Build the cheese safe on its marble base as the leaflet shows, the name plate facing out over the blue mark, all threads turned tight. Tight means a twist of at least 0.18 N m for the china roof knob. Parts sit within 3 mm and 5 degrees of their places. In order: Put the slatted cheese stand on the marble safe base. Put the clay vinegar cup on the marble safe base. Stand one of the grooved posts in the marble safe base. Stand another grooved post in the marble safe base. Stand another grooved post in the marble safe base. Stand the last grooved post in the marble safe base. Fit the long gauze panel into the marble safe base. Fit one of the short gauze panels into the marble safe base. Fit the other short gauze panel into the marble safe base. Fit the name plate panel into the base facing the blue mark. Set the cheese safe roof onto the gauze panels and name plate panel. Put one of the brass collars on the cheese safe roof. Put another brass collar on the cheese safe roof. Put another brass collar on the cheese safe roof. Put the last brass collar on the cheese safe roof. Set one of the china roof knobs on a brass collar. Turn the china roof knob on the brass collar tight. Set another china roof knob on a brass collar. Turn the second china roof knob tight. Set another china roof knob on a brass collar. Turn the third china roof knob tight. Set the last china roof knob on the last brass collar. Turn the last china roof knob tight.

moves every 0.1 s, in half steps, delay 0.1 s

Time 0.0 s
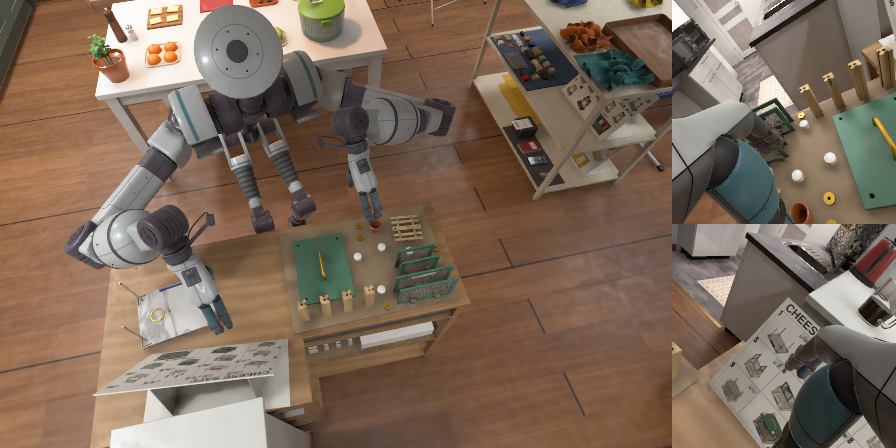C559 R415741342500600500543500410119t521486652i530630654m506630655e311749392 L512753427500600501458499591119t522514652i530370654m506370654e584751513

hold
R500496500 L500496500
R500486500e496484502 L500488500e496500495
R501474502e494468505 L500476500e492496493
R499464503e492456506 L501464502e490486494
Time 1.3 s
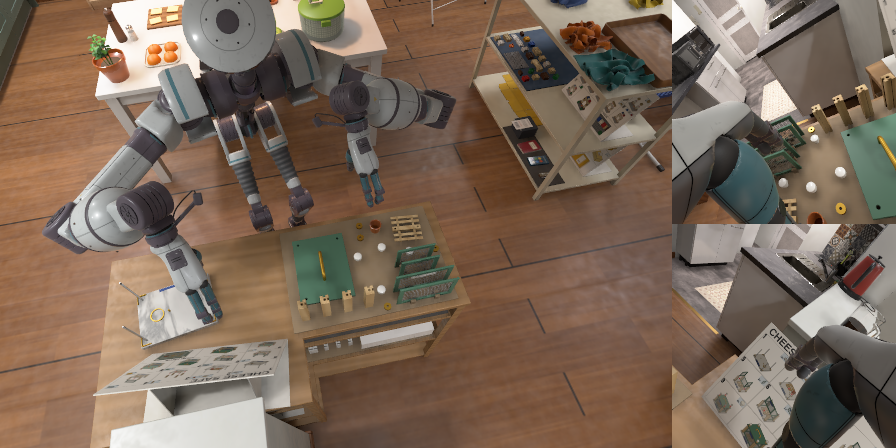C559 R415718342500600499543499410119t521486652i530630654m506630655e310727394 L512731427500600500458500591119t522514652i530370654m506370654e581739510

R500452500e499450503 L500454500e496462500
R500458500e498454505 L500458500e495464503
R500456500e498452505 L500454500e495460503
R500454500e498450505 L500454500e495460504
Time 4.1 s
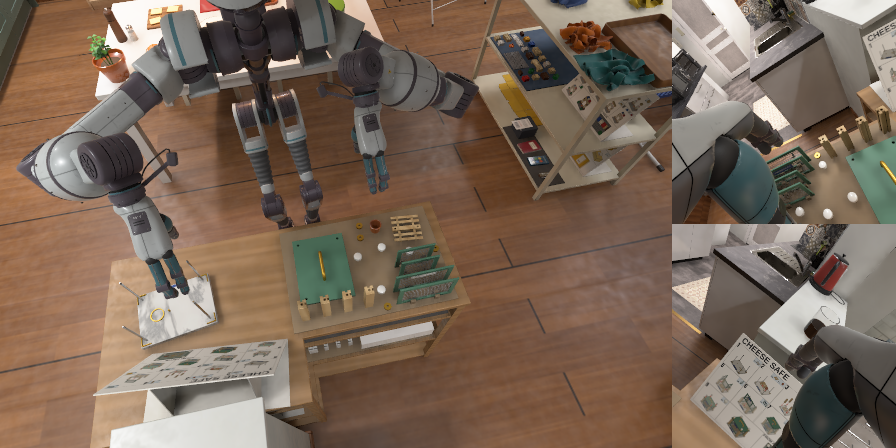C559 R406691349500600500529500404119t521486652i530630654m506630655e309692419 L515703418500600501472500596119t522514652i530370654m506370654e589712496

B506535463
B505534465
B505531468
B504528472
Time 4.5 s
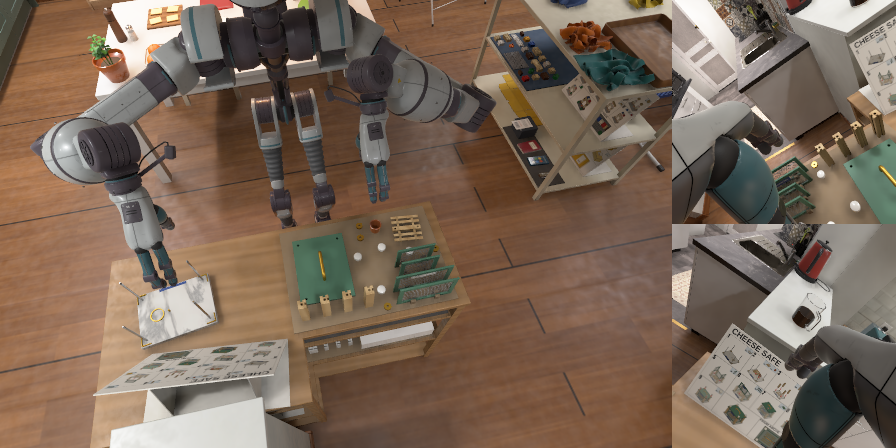C559 R401691354500600500518500402119t521486652i530630654m506630655e312692435 L516703411500600501483499599119t522514652i530370654m506370654e598712480

B504523476
B503518481
B502513487
B500507493
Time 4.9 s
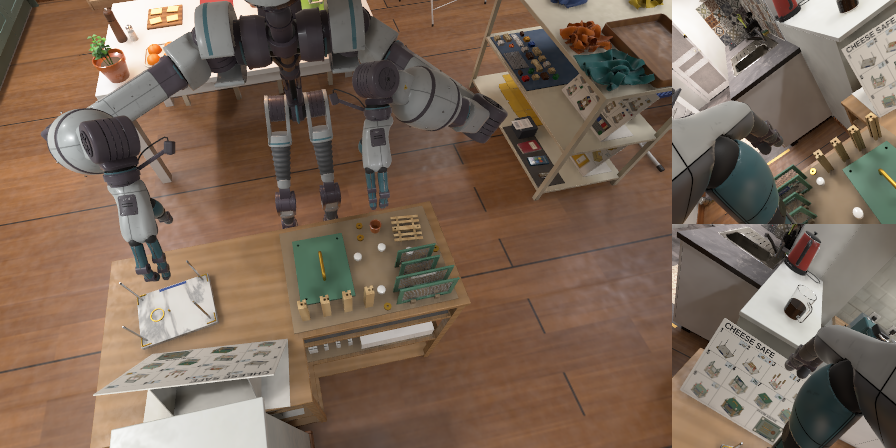C559 R398690358500600500512500401119t521486652i530630654m506630655e315692445 L517703407500600500489500599119t522514652i530370654m506370654e604712469

hold
hold
hold
hold
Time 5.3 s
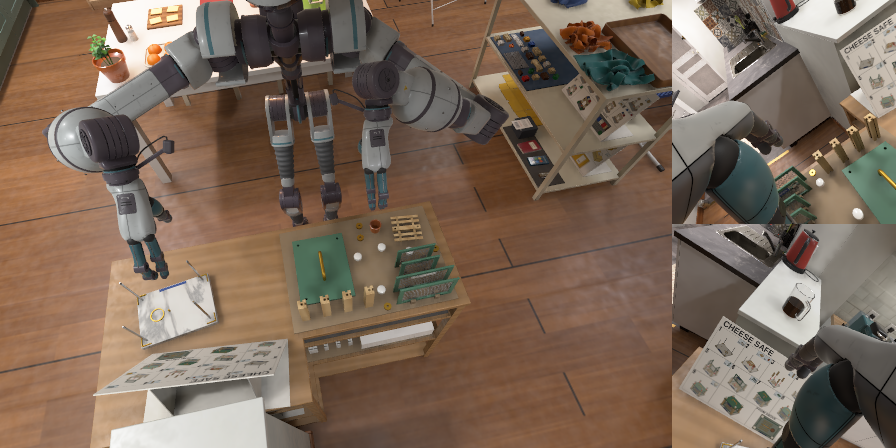C559 R397691358500600500511500401119t521486652i530630654m506630655e315692447 L517703407500600500490500600119t522514652i530370654m506370654e605712468

hold
hold
hold
hold
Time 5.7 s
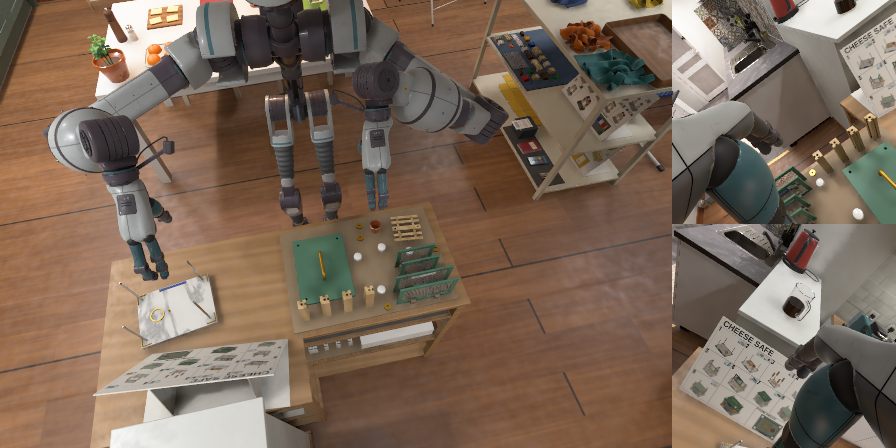C559 R397691358500600500511500401119t521486652i530630654m506630655e315692447 L517703406500600500490500600119t522514652i530370654m506370654e604712468

R498500501
hold
L504500500
L526500503500494500500e531472532
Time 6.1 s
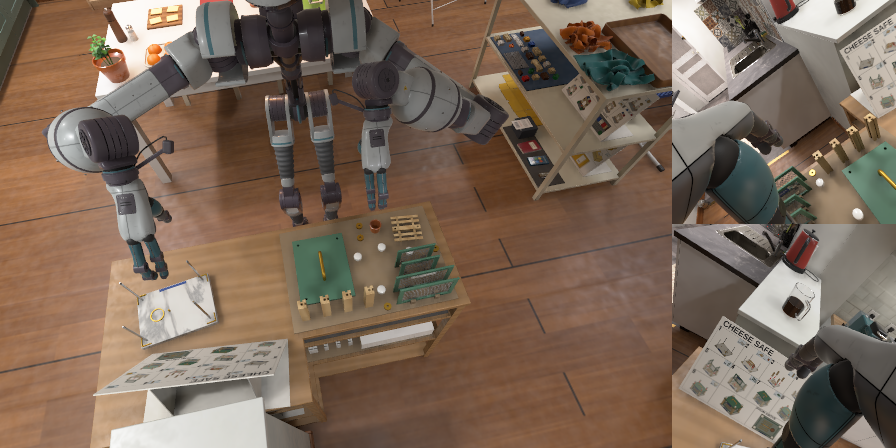C559 R397691358500600500511500401119t521486652i530630654m506630655e315692447 L517703406500600500490500600119t522514652i530370654m506370654e605712468

L554500505500488500500e558442565
L585498510500484500500e577420599
L604498514498480501500e574428615
L613498514498476501500e560450615
